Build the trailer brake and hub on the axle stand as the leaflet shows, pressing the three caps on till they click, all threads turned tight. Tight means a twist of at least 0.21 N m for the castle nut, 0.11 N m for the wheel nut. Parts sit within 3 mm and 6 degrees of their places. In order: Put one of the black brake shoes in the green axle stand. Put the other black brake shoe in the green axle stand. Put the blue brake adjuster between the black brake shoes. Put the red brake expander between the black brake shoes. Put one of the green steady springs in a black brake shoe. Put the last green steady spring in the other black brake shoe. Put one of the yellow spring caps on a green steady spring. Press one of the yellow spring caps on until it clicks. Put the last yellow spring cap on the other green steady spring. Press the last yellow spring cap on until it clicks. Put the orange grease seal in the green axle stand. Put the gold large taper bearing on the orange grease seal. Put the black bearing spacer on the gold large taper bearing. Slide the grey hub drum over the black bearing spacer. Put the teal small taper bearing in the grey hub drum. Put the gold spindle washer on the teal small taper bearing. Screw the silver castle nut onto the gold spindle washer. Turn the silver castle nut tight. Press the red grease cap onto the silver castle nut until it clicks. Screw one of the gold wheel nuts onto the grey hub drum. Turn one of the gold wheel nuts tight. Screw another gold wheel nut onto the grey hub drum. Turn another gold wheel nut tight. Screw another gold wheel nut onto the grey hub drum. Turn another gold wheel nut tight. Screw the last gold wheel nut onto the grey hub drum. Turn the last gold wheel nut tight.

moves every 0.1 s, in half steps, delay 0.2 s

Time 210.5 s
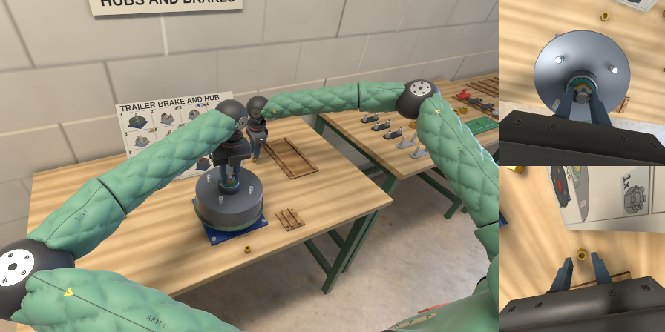C541 R515679474500600500467500594035e631588434 L493647403500600500592500540029e422604299

L504494498
L504474498
L502448499500498500524e506484508
L479446483500496500500e500484485
L449462457501494502500e487502449
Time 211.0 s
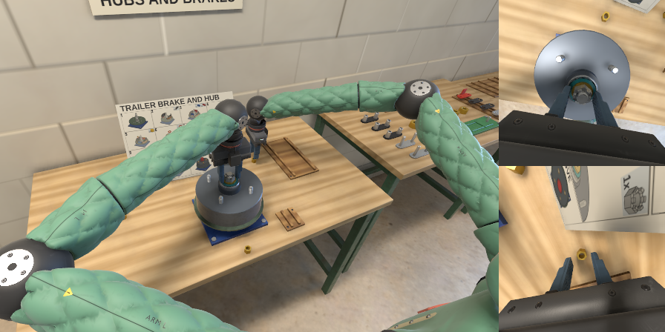C541 R515679474500600500467500594035e631588434 L493644403500600500591500541052e423602299

L426486438500494500500e478522423
L417502433500492500500e477532416
L416514432500492500500e480536413
L417516433500492500500e483540416
L420518434500490500500e488538416
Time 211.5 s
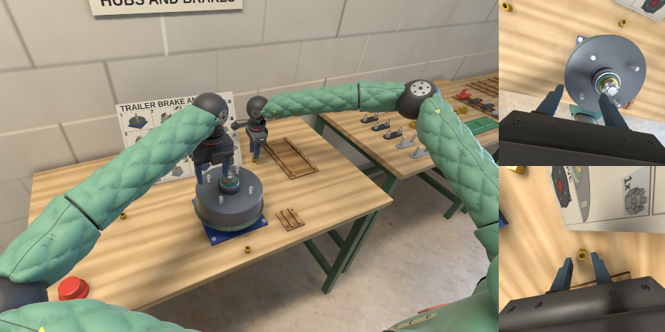C541 R515679474500600500467500594035e631588434 L476639391500600501588500547066e417606278

L420520434499490503500e491536419
L419522433499490503500e496534419
L417522433500490500500
L420524434500490500500
L420524436498490501500
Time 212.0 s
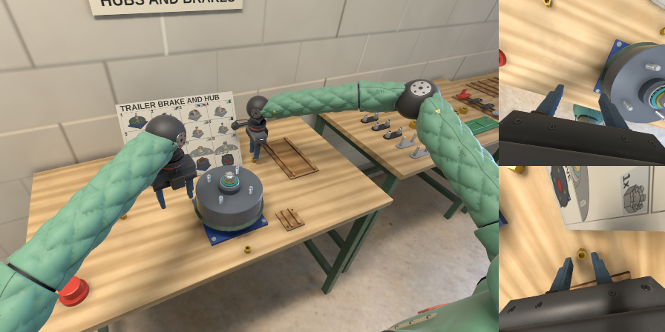C541 R515679474500600500467500594035e631588434 L453646373500600501584500554066e415616252

L418526435498488501500
L418526435500488500500
L420526434501490502500
L419528433501490502500
L417530433498490501500
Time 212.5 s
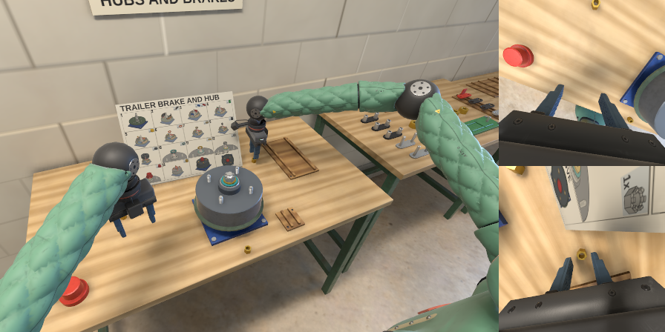C541 R515679474500600500467500594035e631588434 L431653356501600500578499562066e418625231

L420532436498492501500
L420534436501492502500
L423534437501492502500
L429536441500492500500
L443534453500494500500e511516476
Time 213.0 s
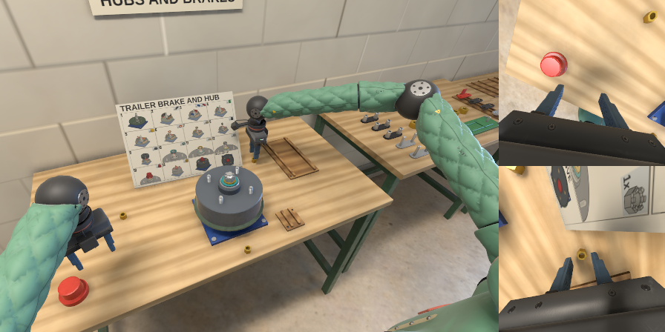C541 R515679474500600500467500594035e631589434 L409663339500600500573500568066e423631214

L460530467499496503500
L476524480499496503500
L492514491
hold
hold
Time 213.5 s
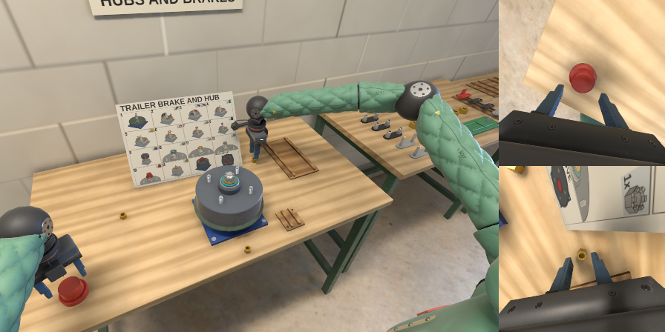C541 R515679474500600500467500594035e631589434 L397671330500600500570500572066e426634208

L503496501
hold
hold
L497504508
L492512517
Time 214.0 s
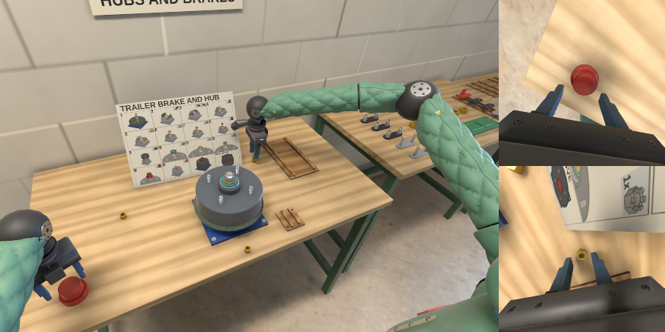C541 R515679474500600500467500594035e631589434 L397672330500600500570500572066e426634208

L494524516
L498532505
L502536499
L503534497
L504524498
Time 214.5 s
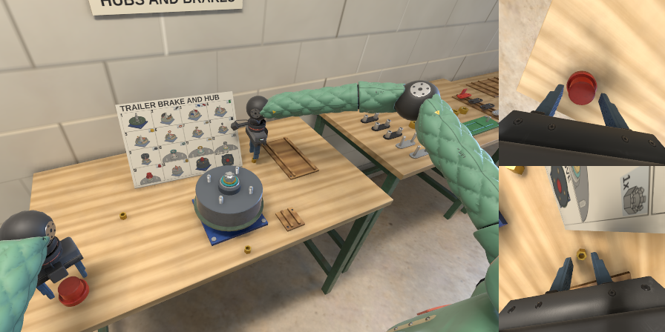C541 R515680474500600500467500594035e631589434 L395679333500600500570501572066e425634210

L504514498
hold
L502500499
L502498499500500500460
L502498499500500500460
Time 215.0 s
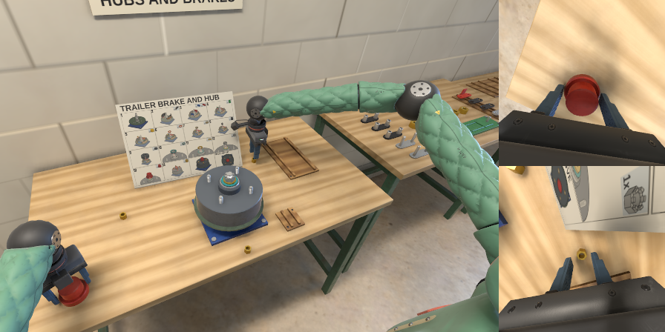C541 R515679474500600500467500594035e631589434 L395684332500600500570500572066e425634209

L502496499500500500460
L502502499500500500460
L504500498500500500490
L507482501500500500490
L514460507500500500490
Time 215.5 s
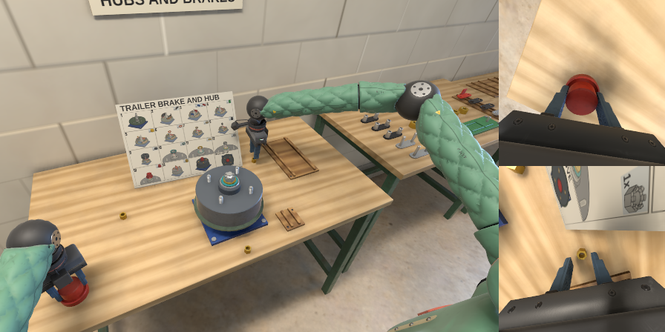C541 R515679474500600500467500594035e631589434 L395683333500600500570500572049e425634209

L538440527
L565432544
L579436557
L586440563e476478567
L587446565e477472573
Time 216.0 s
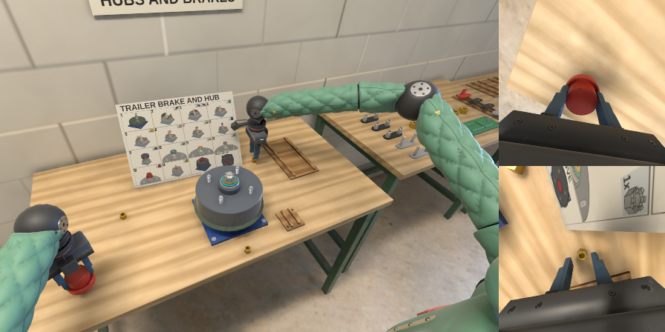C541 R515679474500600500467500594035e632589434 L406671341499600500570501572049e422632216

Re480508500 L586448563e478468575
L588450562e480468580
L595446568
L595446570
L591454565
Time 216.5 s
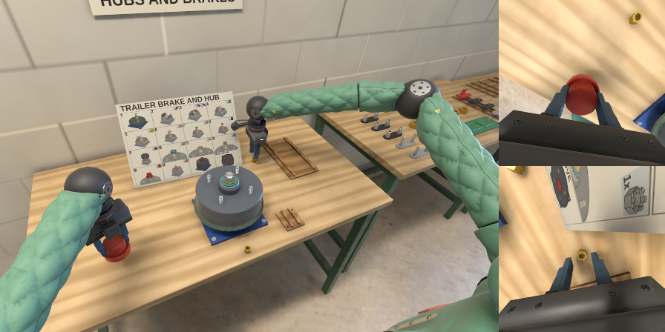C541 R515679474500600500467500594035e631588434 L426659356499600500570500572049e417624234

L589456564e490464593
L589456564e494462596
L589456564e497458595
L589456566
L589458564
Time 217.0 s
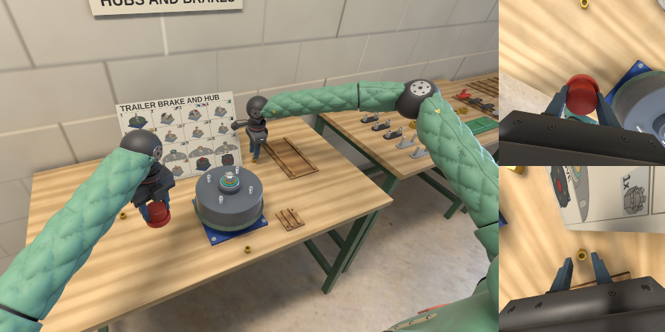C541 R515679474500600500467500594035e631588434 L450648374499600500570501572049e415614257

L591460565
L589462566e515464605
L589464566e520460602
L591468565e525462604
L590476563e529468603
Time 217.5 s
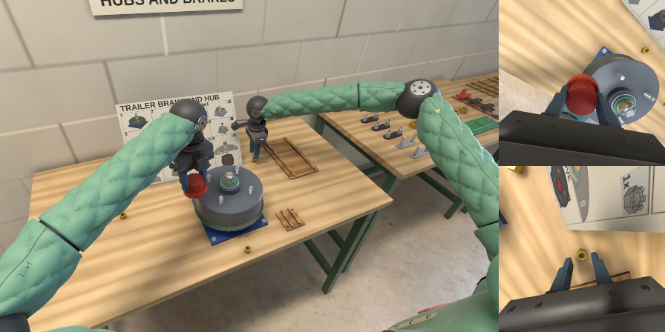C541 R515680474500600500467500594035e631588433 L473638392500600500570501572049e419603283

L575498553
L553522536
L525532518
L508528503
L503518497
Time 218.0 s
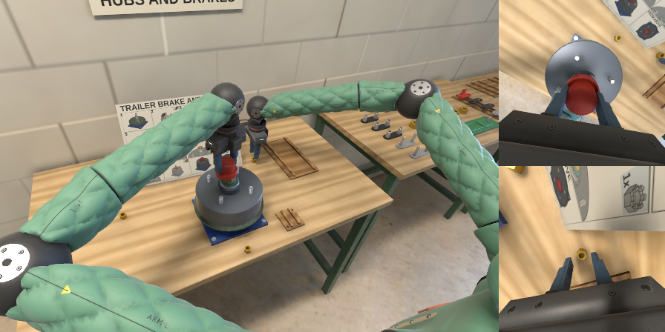C541 R515679474500600500467500594035e631588433 L491639405499600500570501572049e424599300

hold
L504500500
hold
L502496499
hold
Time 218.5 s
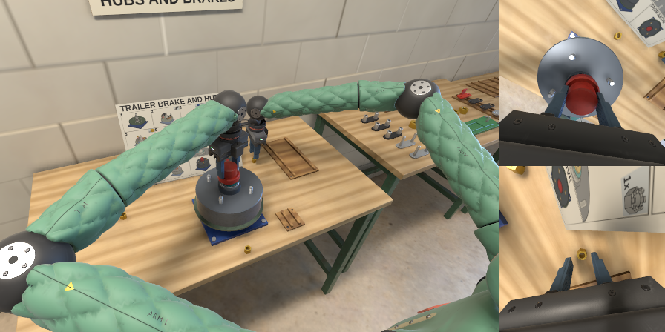C541 R515679474500600500467500594035e631588433 L492642406500600500570500572049e423601301

L502492499
L502476499
L504460498
L509472490e504490505
L513498484
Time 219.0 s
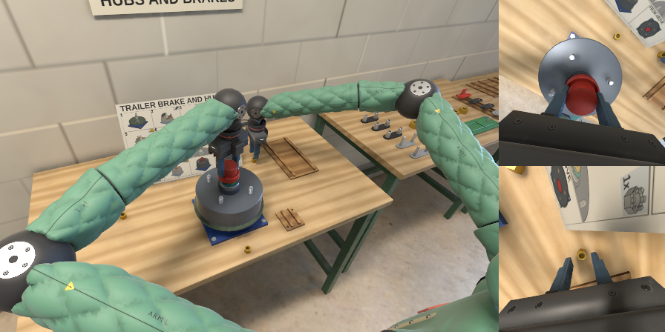C541 R515679474500600500467500594035e631588433 L491639406500600500570500572049e424599301

L510518487
L505522496
L502516499
hold
hold
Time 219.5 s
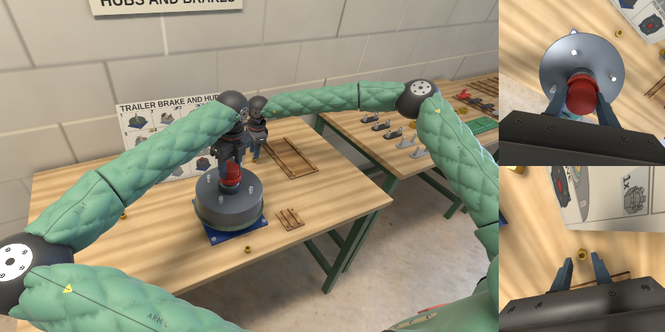C541 R515679474500600500467500594035e631588433 L493642404500600500570500572049e423600300

L504496498502500499500
hold
hold
hold
L503498501
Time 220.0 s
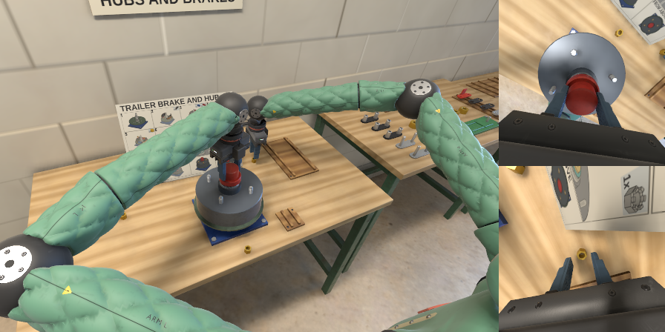C541 R515679474500600500467500594035e631588433 L493642404500600501570499572049e423601299

L503500501
L503502501
L502506499
L502508499
L502508499
L504506498
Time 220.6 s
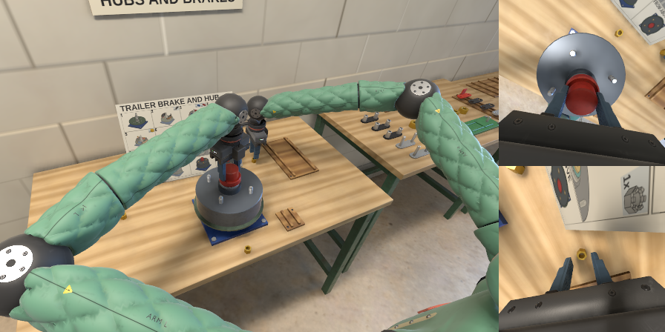C541 R515679474500600500467500594035e631588433 L493644404500600501570499572049e423601299

L504506498
L504508498
L504510498
hold
L504496498
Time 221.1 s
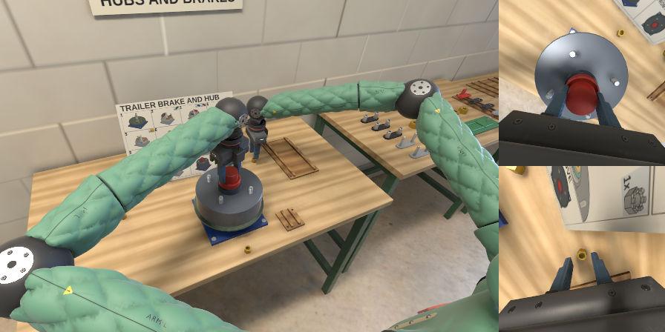C541 R515679474500600500467500594035e631588433 L492646404500600501570500572049e422603299

hold
hold
hold
hold
hold
hold
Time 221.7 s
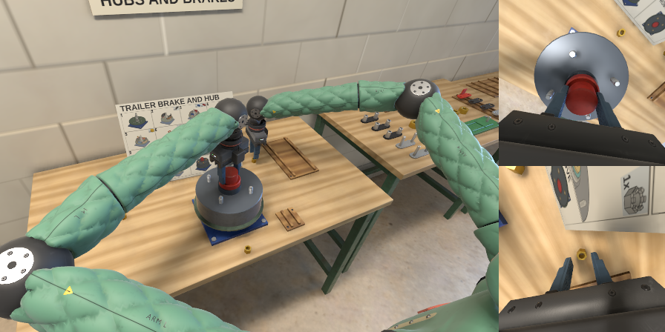C541 R515679474500600500467500594035e631588433 L492646404500600501570500572049e422603300

L502494499
hold
L502498499
L502502499
L502502499
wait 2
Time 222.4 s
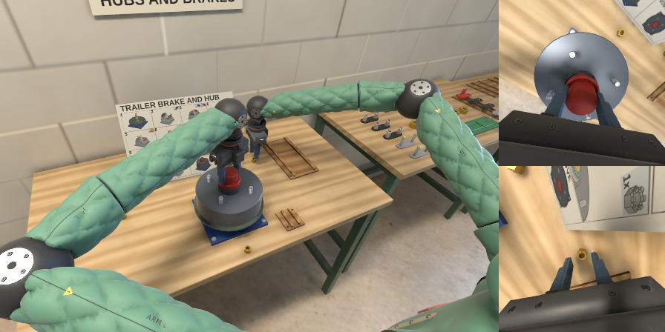C541 R515679474500600500467500594035e631588433 L492646404500600501570500572049e422603299

L502504499
L502508499
L502514499
L502520499
L502524499
L502528499
hold
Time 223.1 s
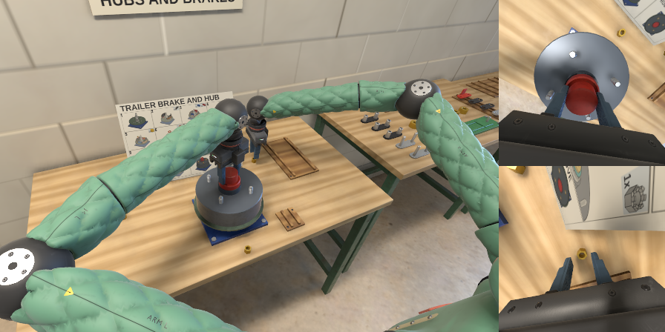C541 R515679474500600500467500594035e631588433 L492647404500600501570500572049e422603300

hold
L502518499
L502508499
L502506499
hold
hold
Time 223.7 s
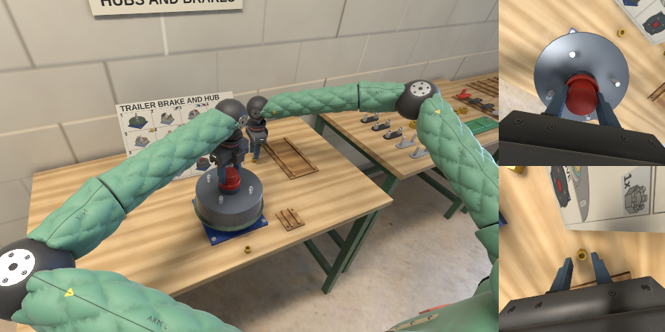C541 R515680474500600500467500594035e631588433 L492647404500600501570500572049e422604300

L504496498
hold
hold
hold
hold
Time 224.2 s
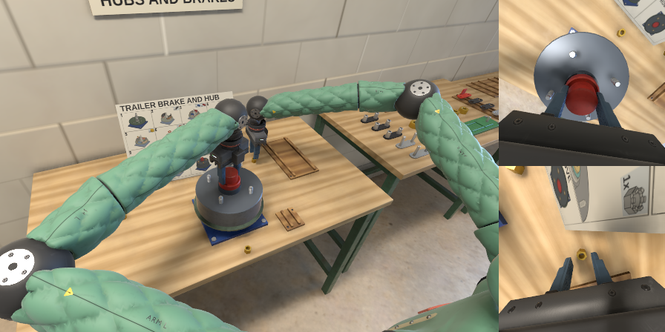C541 R515680474500600500467501594035e631588433 L492647404500600501570500572049e422604300

hold
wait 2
R504504498500490500500 L504496498500500500513
R504512498500482500500
R504520498500478500500
R504524498500478500500
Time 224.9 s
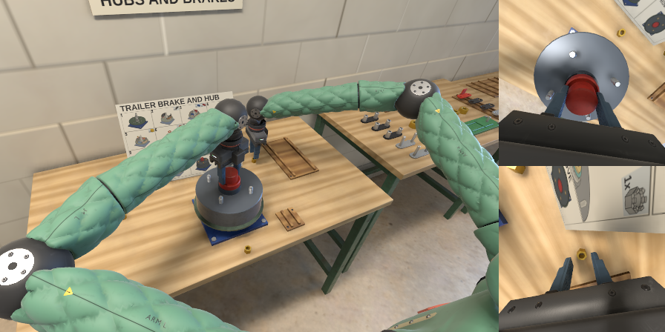C541 R515681474500600500461501592035e631589434 L492647404500600501570500572062e422603300

R503524497500486500500
R504518498
R502508499 L501490497
R502502499501500502465 L501478497
L502460499
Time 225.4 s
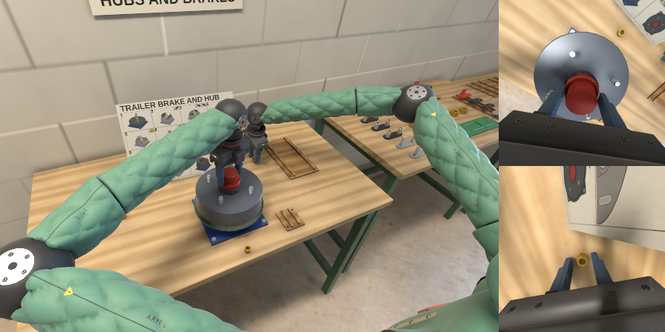C541 R516686474501600500452501588035e631593435 L492647404500600501570500572062e422603299

L497448499500496500500
L465458495500472500500
L432480490500448500473e490504467
L416504486500434500500e489508459
L418516487500432500500
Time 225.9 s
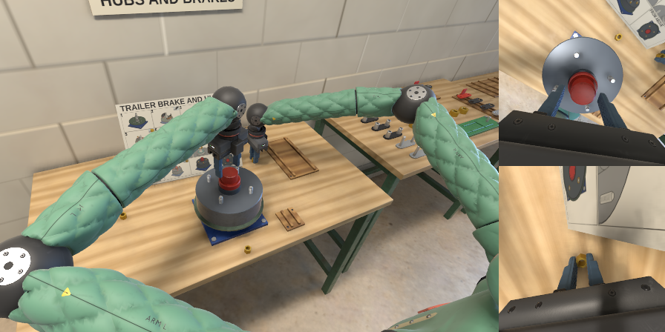C541 R516687474500600500452500587018e631593435 L487638403500600501559499580062e422601295

L428524490500432500500
R504494500 L435524491498434501500
R503478497500498500500 L435526491498434501500e492516477
R498458490500492500500 L437526490501434502500e493512475
R486438471500480500500 L434526489501434502500
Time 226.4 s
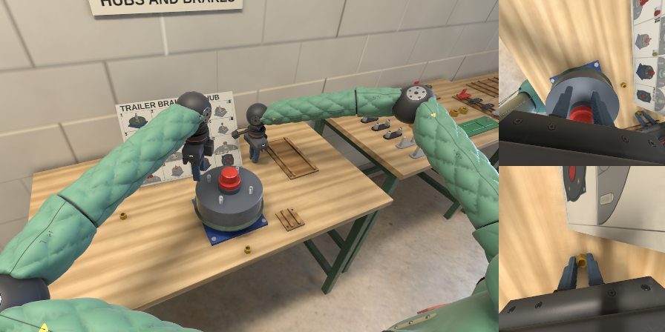C541 R516686474500600500452500587018e632592435 L466643401500600500501500600035e418605284

R473430448500468500500 L434526489500432500500
R463432433500460500500e463482485 L432528490500432500500
R457434425500454500500e458484483 L430532489501432502500
R454438424500450500500e456490484 L425534489501434502500
R455442421500448500500e454496485 L421538488500438500500
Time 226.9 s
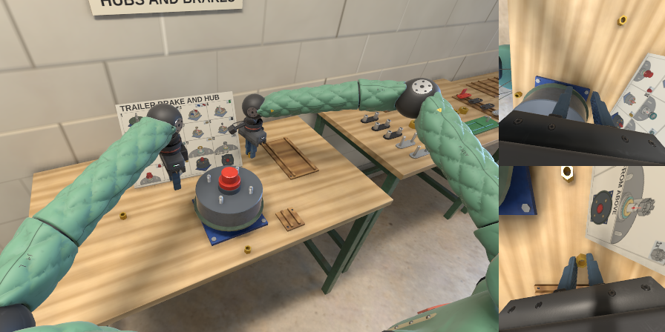C541 R509670463500600500431500572018e628584431 L448652398500600500443500582035e417609275

R455442421498448501500e454496483 L412544488500456500500
R454446419498446501500 L407550486500476500500
R454446418500444500500 L405554486e497522493
R454448418500446500500 L408554487501498502500e497518499
R452448414500446500500 L418554487
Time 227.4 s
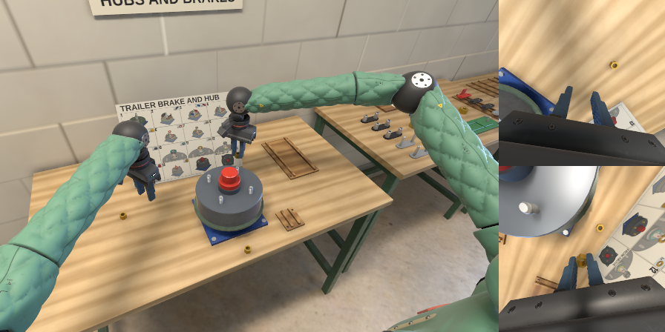C541 R496656442500600500405500531018e620579427 L424664395501600500415500553035e415615268

R452450414500448500500 L434552489
R453456416500452500500 L458540494
R450460415498454501500 L479530496
R457478425498462501500e436510473 L495512498
R468498440500472500500 L502502499
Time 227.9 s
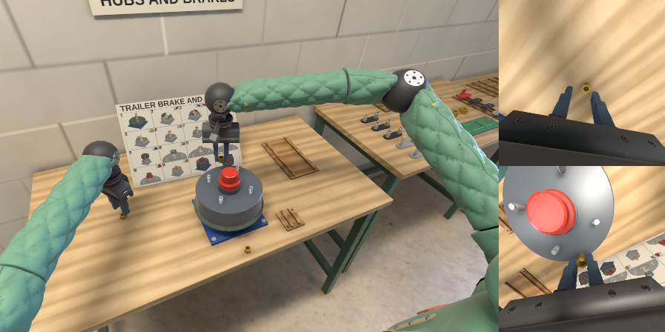C541 R482644420500600500401500484018e608577420 L407678393500600500415500552035e415620266

R482512464501484502500
R496520486
R503514501
R503506501 L502496499
hold
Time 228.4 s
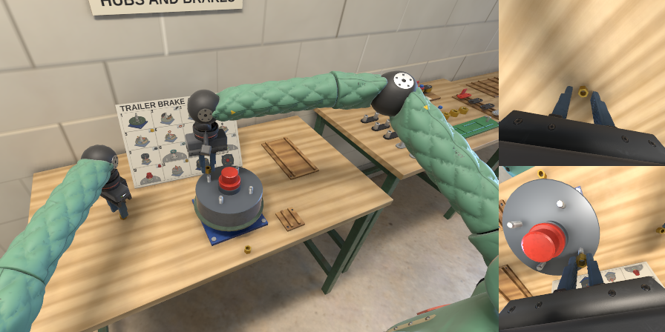C541 R476646409500600500406500467018e603578418 L406679393500600500415500552035e415620266

hold
R504496498
hold
hold
hold
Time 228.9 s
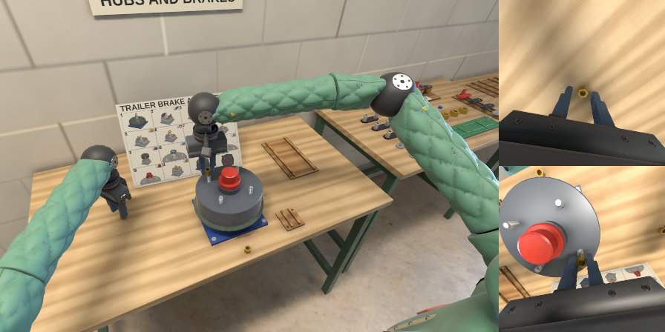C541 R476646409500600500406500467018e603578418 L406679393500600501415500552035e415620266

R504498498
R506500498
R506502498
R506504498
R504508498
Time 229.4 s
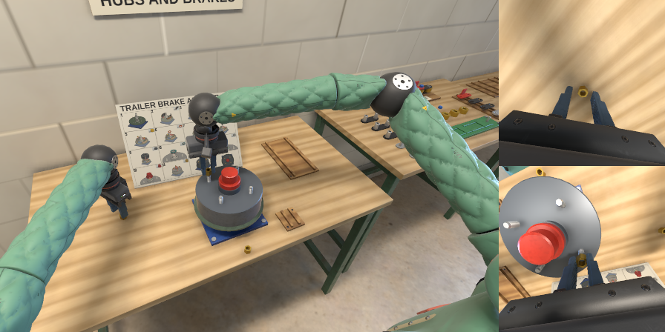C541 R476647409500600500406500467018e603578419 L406680393500600501415500552035e415620266

R504508498
R501508497
R502508499
R504510498
R504508498500500500500
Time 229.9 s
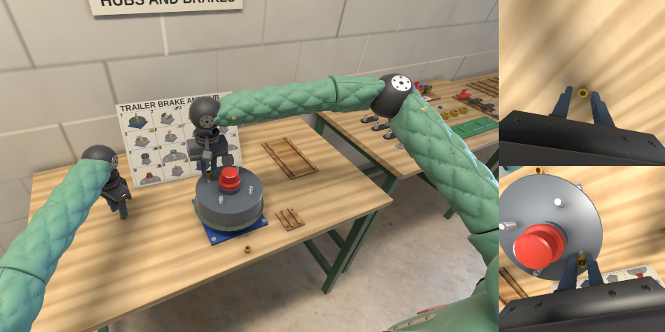C541 R476650409500600500406500467018e603580419 L406679393500600501415500552035e415620266

R502508499
R502508499
R504508498
R504508498
R502504499
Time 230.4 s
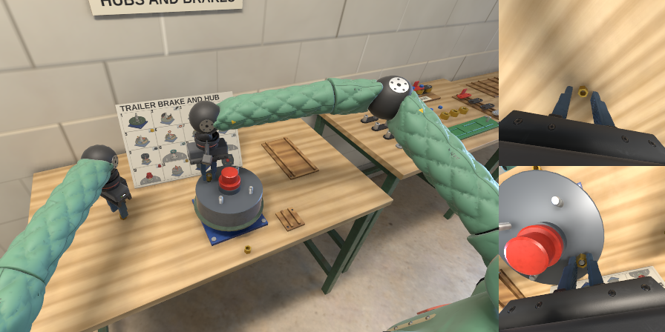C541 R476653409500600500406500467018e602581420 L406680393500600501415500552035e415620266

R502504499
hold
hold
R502504499500532500500
R502504499500568500500e483490486
R502504499500594500500
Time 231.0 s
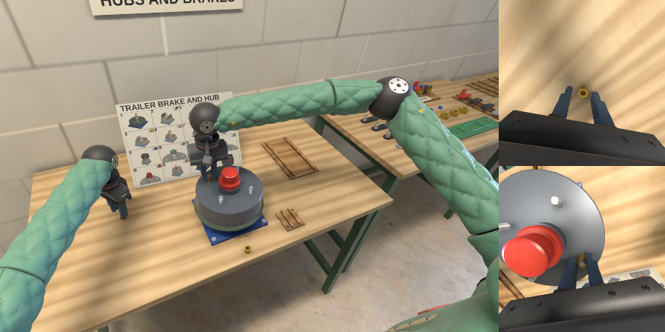C541 R476653409500600500405500469018e602581420 L406680393500600501415500552035e415620266

R502504499500610500500
R502502499500618500500e478474475
R502502499500620500500
R502502499500622500500e477468466
R504502498500624500500
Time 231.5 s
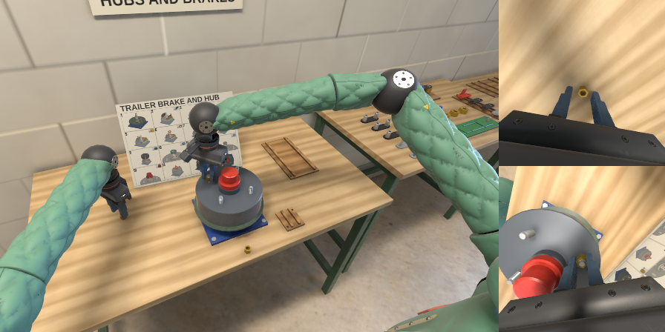C541 R476653409500600499418500557018e601571414 L406680393500600500415500552035e415620266

R504502498500622500500
R504502498499622498500e469470459
R504502498499622498500
R504502498501622497500
R504502498499626498500e462470447
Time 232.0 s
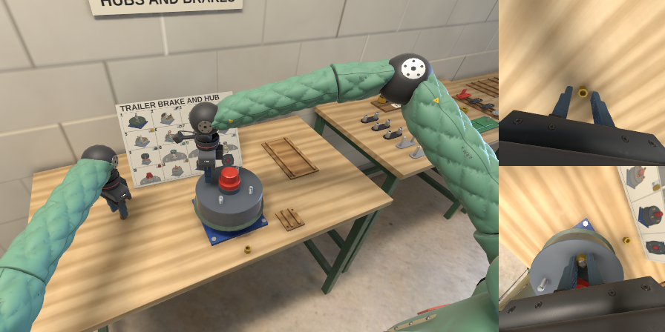C541 R476653409500600499514501599018e598559403 L406680393500600500415500552035e415620266

R503500497499626498500
R503500497501626497500
R503500497500622500500
R503500497500624500500e453480435
R503500497499622498500
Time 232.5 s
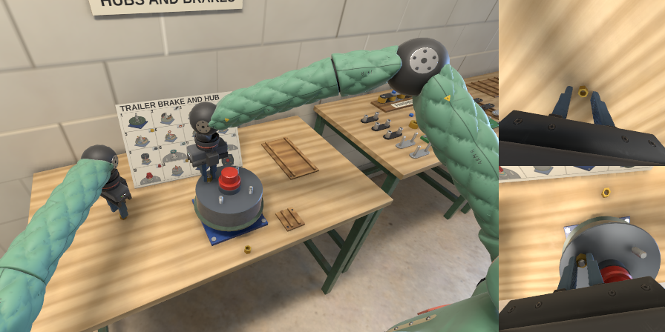C541 R476653410500600499596500529018e592547388 L406680393500600500415500553035e415620266

R503500497499614498500e462500462
R503498497499604498500e475512491
R503498497500596500500e484520509
R503498497500590500500e493530529
R501498497500574500500e496536541
